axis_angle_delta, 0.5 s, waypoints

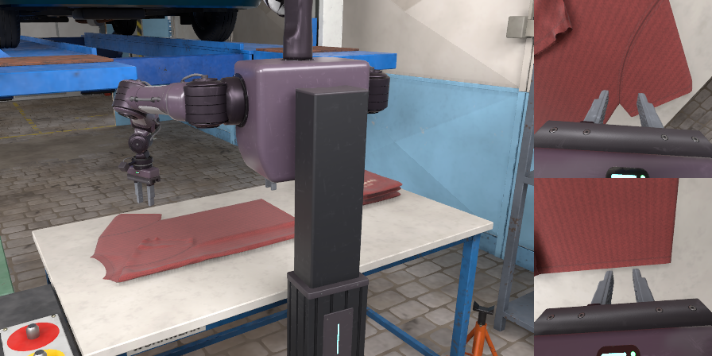R 591 -168 92, 0 0 -100, 99 13 0, 29. L 618 292 93, 0 0 -100, 84 54 0, 44. Base. Camera -1028 563 681, 87 -39 -30, -41 -91 0

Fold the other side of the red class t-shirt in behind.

right position: 0.0 0.0 0.1
left position: 0.0 0.0 0.1; rotation: 0.12 -0.99 0.09 0.1
base: 3.6 0.6 0.0
